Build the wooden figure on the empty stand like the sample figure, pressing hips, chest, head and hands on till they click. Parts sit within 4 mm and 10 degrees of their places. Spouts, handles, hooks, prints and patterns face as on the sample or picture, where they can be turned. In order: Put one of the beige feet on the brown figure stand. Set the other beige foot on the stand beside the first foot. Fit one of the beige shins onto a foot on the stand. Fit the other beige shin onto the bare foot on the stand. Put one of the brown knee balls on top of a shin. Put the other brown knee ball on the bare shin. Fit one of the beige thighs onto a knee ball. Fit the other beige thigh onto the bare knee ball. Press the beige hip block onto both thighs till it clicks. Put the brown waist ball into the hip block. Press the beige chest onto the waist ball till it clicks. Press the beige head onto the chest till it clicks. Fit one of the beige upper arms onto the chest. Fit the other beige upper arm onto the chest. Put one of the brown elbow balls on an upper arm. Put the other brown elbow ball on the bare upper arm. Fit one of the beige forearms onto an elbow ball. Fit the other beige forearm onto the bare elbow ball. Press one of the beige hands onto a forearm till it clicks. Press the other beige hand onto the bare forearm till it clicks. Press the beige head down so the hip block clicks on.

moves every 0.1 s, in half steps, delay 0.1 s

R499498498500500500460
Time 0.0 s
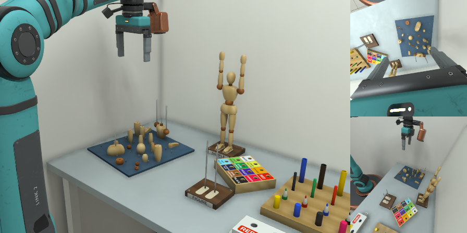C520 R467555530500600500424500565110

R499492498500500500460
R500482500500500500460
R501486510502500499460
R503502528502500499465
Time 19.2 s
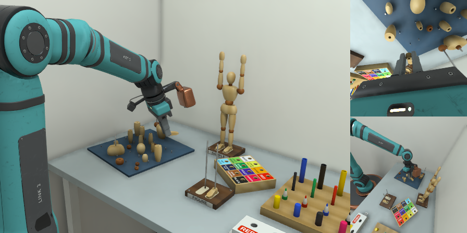C520 R494622534529595513463499593017

R490504421500542500500
R490508421500542500500
R492508420500542500500
R494510420498542501500
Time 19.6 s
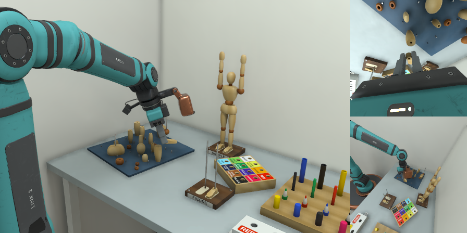C520 R492623518531595503493499600017

R498510420498542501500
R503510421498542501500
R505510420498542501500
R505508422497542499500
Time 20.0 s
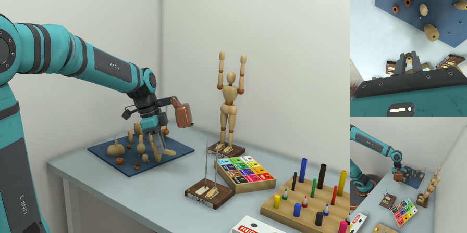C520 R492625505530595496518499598017

R509510421497542499500
R512510422500542500500
R514510423500542500500
R517510425500542500500
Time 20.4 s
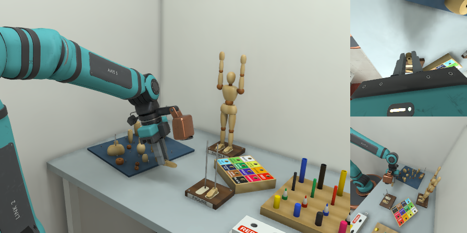C520 R494628488527595486547499588017

R521510425498542501500
R525510424498542501500
R526508428497542499500
R528508427499542498500
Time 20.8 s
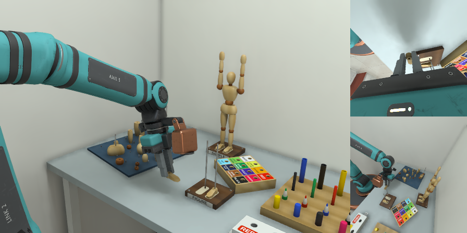C520 R498630476522595480567500574017

R531510428499542498500
R533510428500542500500
R533512430498542501500
R533514428498542501500
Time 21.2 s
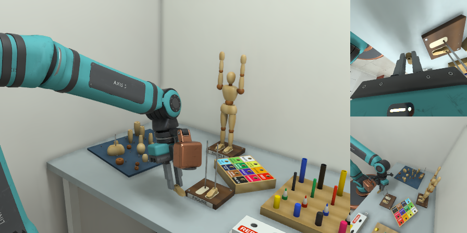C520 R503632462516595475585500553017

R536516425497542499500
R538522420499536498500
R538528420499528498500
R529534437500516500500
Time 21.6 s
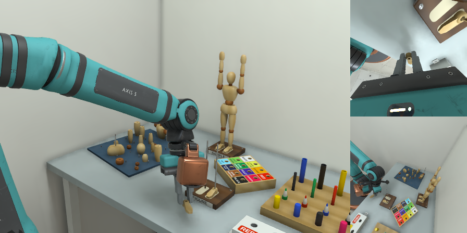C520 R510636448509595471596500528017

R519536462
R508530485
R501520496497500499500
R499508498
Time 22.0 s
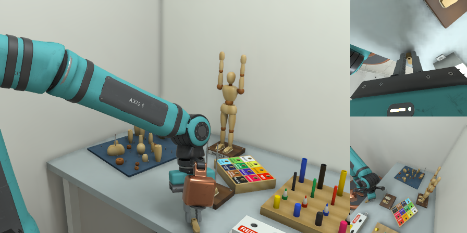C520 R514643440506595471598500521017

R500504500
R500502500
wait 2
R500502500502500499513
hold
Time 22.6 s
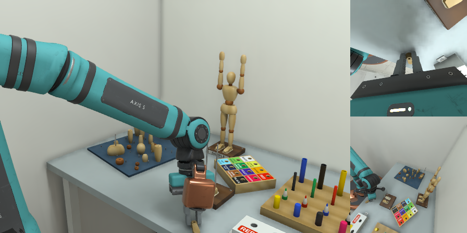C520 R514644439506595469598500521017

hold
hold
R497496499
R497494499504498501500
R498492501511498502500
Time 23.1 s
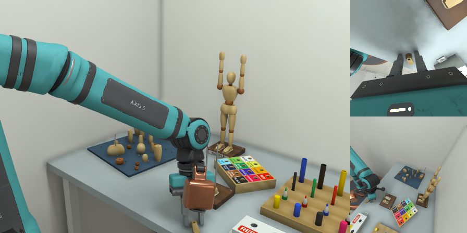C520 R514644440507595470598500520030

R498494501520500504500
R500496500530500507500
R498498501537500509500
R499498503541500509500
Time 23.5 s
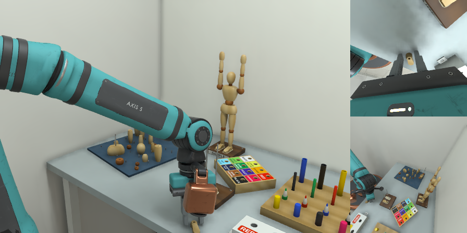C520 R514643440504598481598500521030

R497498503541500509500
R499496503541500509500
R499496503541500509500
R499498503541500509500
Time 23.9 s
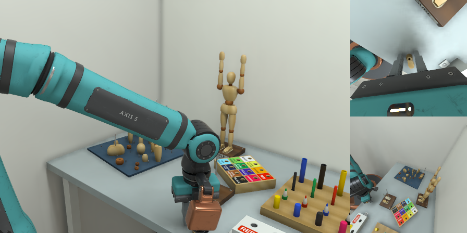C520 R514643440497599512598500521030

R497498503541500507500
R498496501538500506500
R498496501532500506500
R498498501521500506500
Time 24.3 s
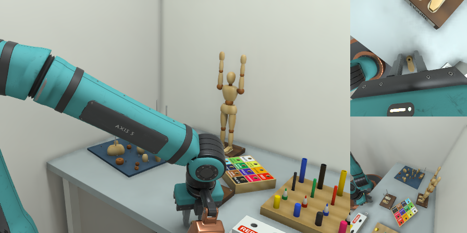C520 R514643441493594534598500521030

R498500501511500502500
R497500499506500500500
R497502499
hold
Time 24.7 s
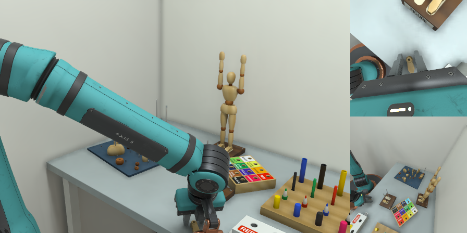C520 R514643441491589544598500521030

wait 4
R498498501
hold
hold
hold
R498498501500500500470
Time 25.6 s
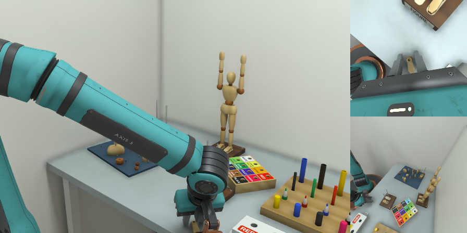C520 R514644441491589544598499522030

hold
hold
hold
R497490499
R497476499
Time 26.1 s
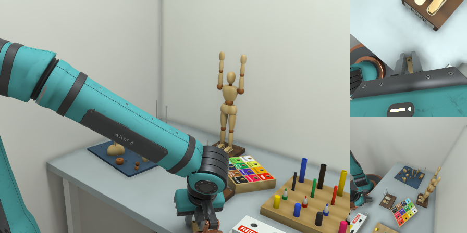C520 R514644441491589544598500522017

R499460503500502500500
R504446511500504500500
R508438525500512500500
R510432537500524500500
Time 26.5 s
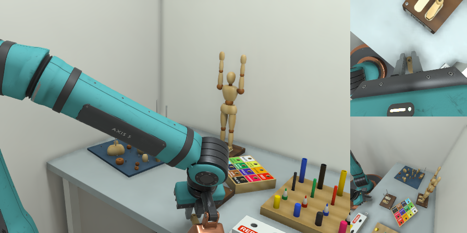C520 R514636443491589544598500520017

R513432544500534500500
R514432548500540500500
R515434550503540501500
R515434552502542499500
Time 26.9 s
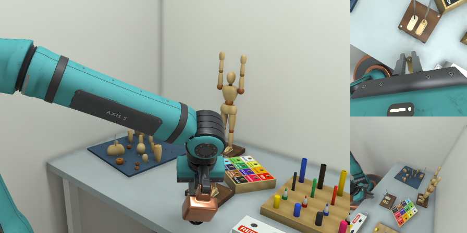C520 R517625450500590544600500501017

R515436552502542499500
R516436554502542499500
R516436554502540499500
R516436554500540500500
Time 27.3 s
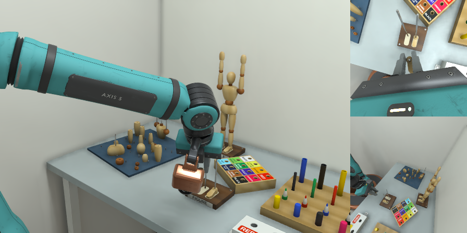C520 R520613460512590543596500473017

R518436553500540500500
R516440554502542499500
R516446554502536499500
R514452552502528499500
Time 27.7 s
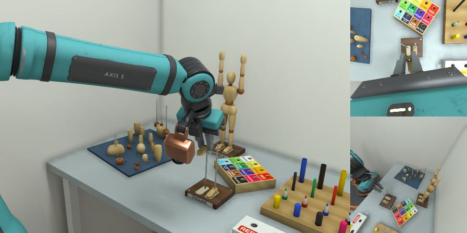C520 R524600472524590537584500446017

R512470542502516499500
R507494527
R504510511500502500500
R501516502
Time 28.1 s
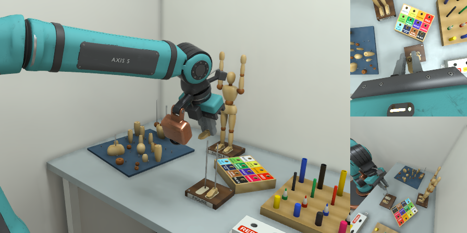C520 R526596479528589535578500438017

R500512500
R497506499
hold
hold
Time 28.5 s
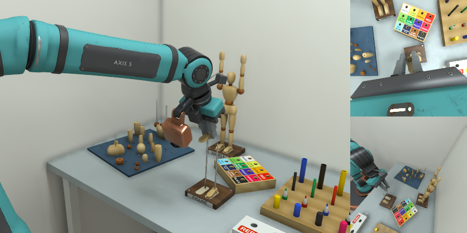C520 R526598479528590535578500437017

hold
R500504500
R500510500500502500500
R500516500
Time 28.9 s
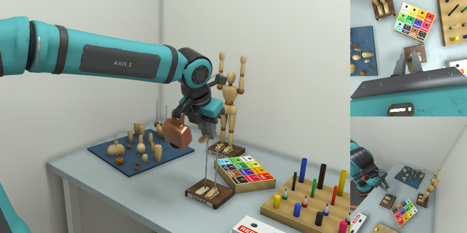C520 R526600480528590535578500437017

R499518498
R499532498
R499548498
R499566498
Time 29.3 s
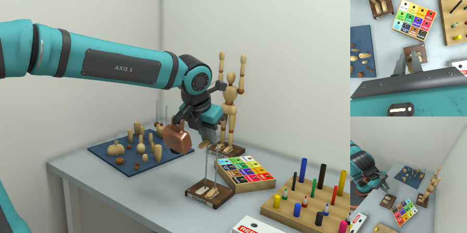C520 R526606480528590535578500437017

R497578499
R497584499
R497584499
R497584499
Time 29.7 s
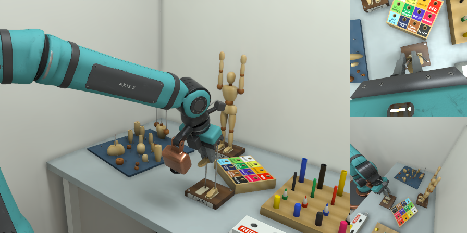C520 R526619480528590535578500437017

R497582499
R497572499
R497558499
R497540499
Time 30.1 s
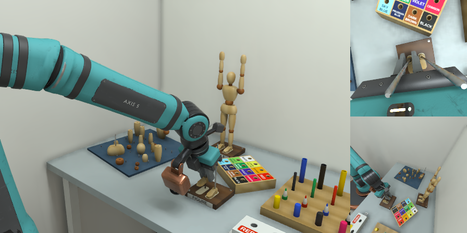C520 R526634480528590535578500437017

R500526500
R499512498
hold
hold
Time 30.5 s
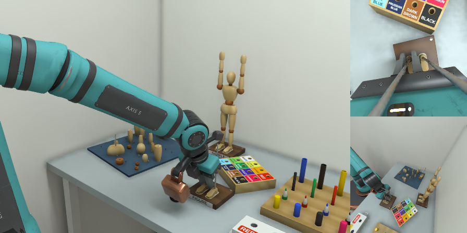C520 R526639480528589535577500437017

hold
R497500499500500500510
R497500499500500500505
R499500498
hold
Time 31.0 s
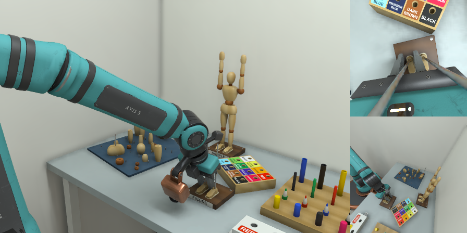C520 R526639480528589535577500437024

R499492498
R499478498
R500450500
R497420499
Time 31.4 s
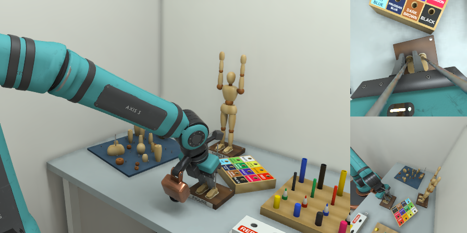C520 R526638480528590535577500437022

R497398499
R497384499
R500378500
R500378500
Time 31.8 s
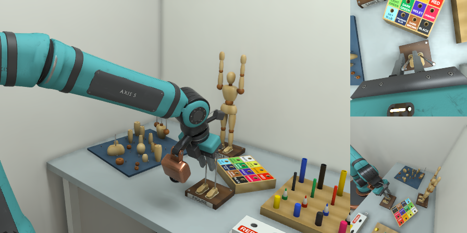C520 R526618479528590535577500437022

R500390500
R499412498
R494438506
R484462522
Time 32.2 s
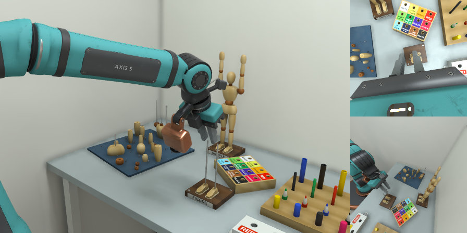C520 R526600480528590535577500437022

R471482546502492499500
R454500570500484500500
R444510584500474500500
R440514592500464500500
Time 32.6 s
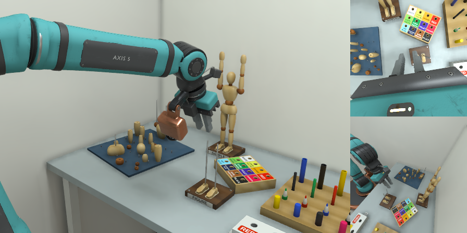C520 R520596489526590536581500442022

R440518592500458500500
R438520593501456502500
R438522593501456502500
R440522592501456502500
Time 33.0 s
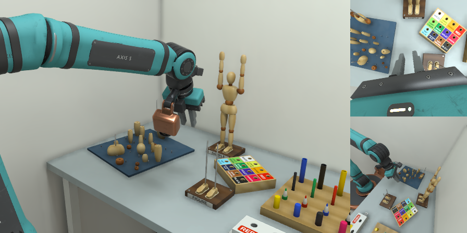C520 R511599505517590540592500461022

R440522590500456500500
R440524590500456500500
R440524590502456499500
R440524592503458501500
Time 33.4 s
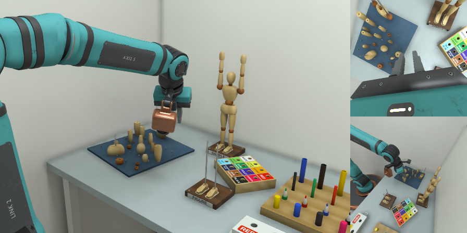C520 R498605524504590543600500492022

R440522590501458502500
R440522590501456502500
R442524589500456500500
R442526589500456500500
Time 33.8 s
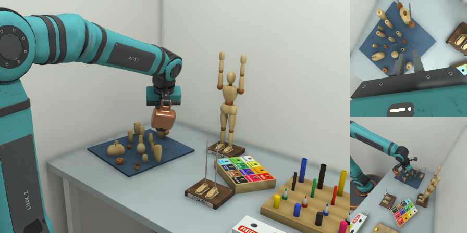C520 R487609542492590542598500520022

R442528589500456500500
R440530590501458502500
R441532588501462502500
R444534584500470500500
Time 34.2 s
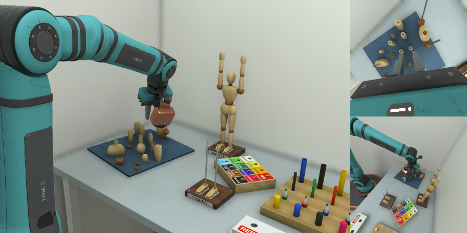C520 R478614557482591538590500543022

R455536568502480499500
R472536543
R487532519
R495522504
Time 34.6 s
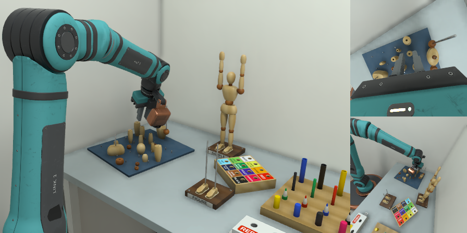C520 R469622570477591535583500556022

R497514499
R499506498
hold
hold
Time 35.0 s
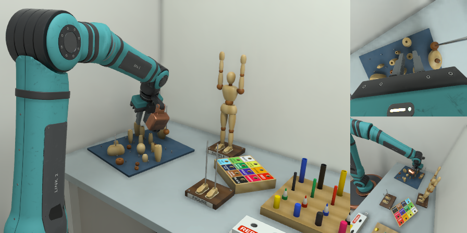C520 R468625571476591535583500556022

hold
hold
hold
R501496497
R503496495
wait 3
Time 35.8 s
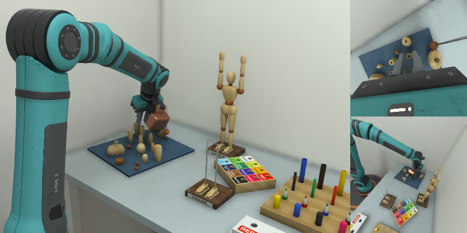C520 R469625571476591535583500556022

R499510498500500500510
R497524499
R497536499
R499540498
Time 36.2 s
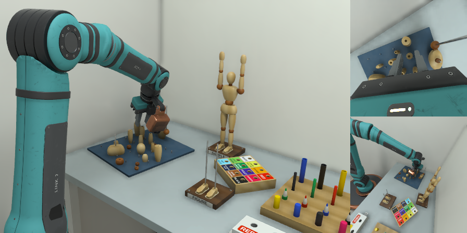C520 R468628571476591535583500556032

R501532496
R501518497
R499508498
hold
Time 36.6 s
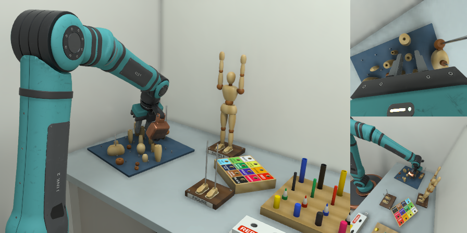C520 R468634571476591535583500556032

hold
hold
R501498497500500500468
hold
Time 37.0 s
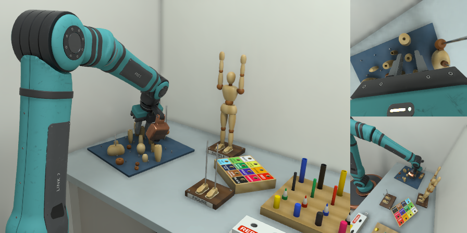C520 R468635571476591535583500556030

hold
hold
R499494498
R499480498
R499462496
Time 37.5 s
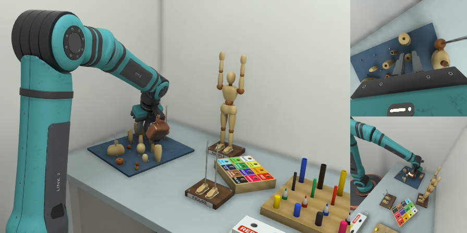C520 R468635571476591535583500556018

R501438496
R506420492500498500500
R518412471500492500500
R531416447500484500500
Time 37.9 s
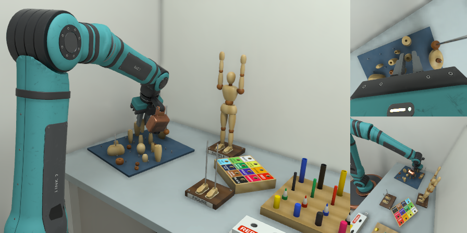C520 R469625571476591535583500556018

R543428428501472502500
R550442418501464502500
R553454414500458500500
R553460412500456500500
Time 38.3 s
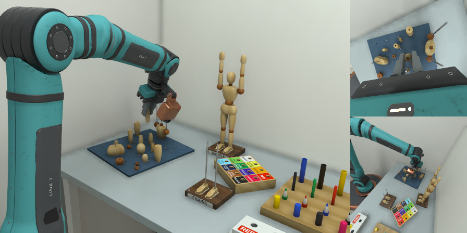C520 R476611559471590531573500569018

R553466412500454500500
R553470412498454501500
R553472412497454499500
R553472412499456498500
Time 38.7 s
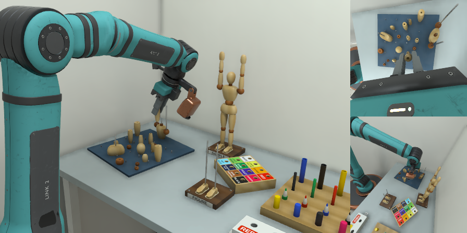C520 R486605543463590522550500587018

R553472412500456500500
R552474411500456500500
R554476410498454501500
R555474412497454499500
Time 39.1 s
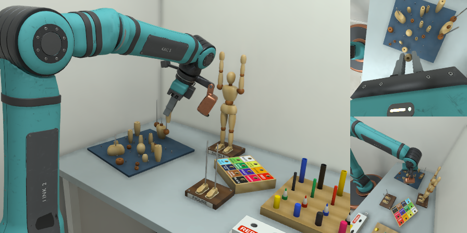C520 R496600526459590511523499597018

R555474412499454498500
R555474412499454498500
R554476410500454500500
R555476412498456501500
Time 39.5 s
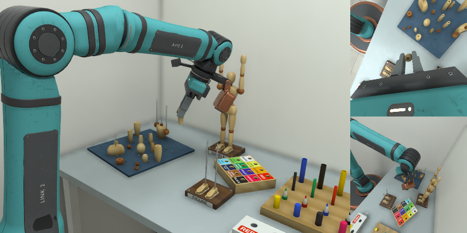C520 R506595510458591498494499600018

R555476412498456501500
R555476412497454499500
R556478409499454498500
R557480407499456498500
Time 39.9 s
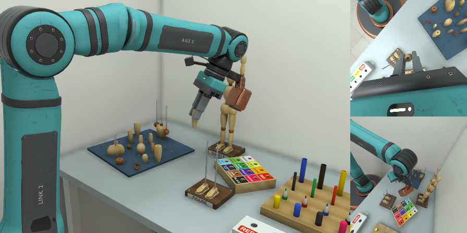C520 R516591493460590486465499594018

R559486406500464500500
R557492411497474499500
R543504433497484499500
R524516458
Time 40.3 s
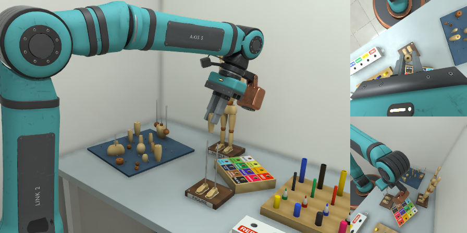C520 R527588476464591477444499583018

R511522482
R502518493
R499512498
hold
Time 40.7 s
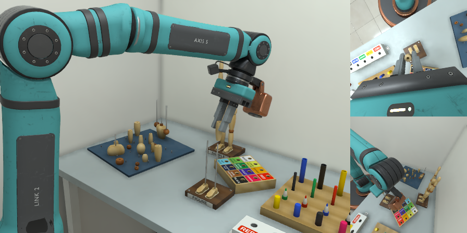C520 R530591471465591475442500581018

hold
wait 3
R496498501
R496500501
hold
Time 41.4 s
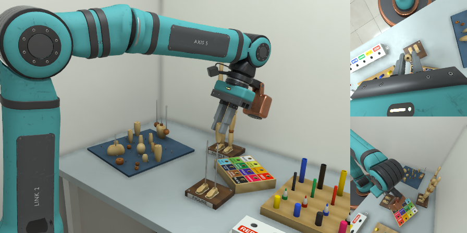C520 R530592471466591475442500581018

hold
hold
R497502499
R498510501
R498518501
